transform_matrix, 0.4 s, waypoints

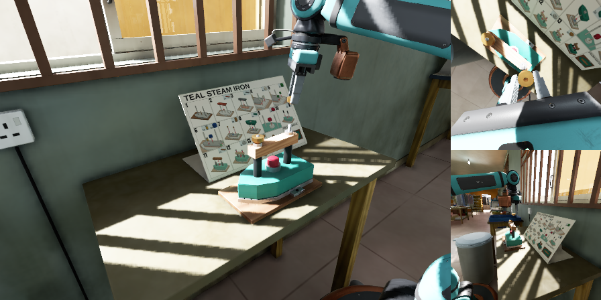R 420 140 270, 7 11 -99, 87 -49 1, 30. Camera -101 584 448, 82 -37 -44, -43 -90 -5
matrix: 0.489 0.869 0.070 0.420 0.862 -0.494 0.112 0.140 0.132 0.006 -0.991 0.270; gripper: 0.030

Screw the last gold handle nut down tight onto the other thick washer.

matrix: 0.488 0.870 0.068 0.416 0.862 -0.493 0.118 0.150 0.136 0.000 -0.991 0.222; gripper: 0.000
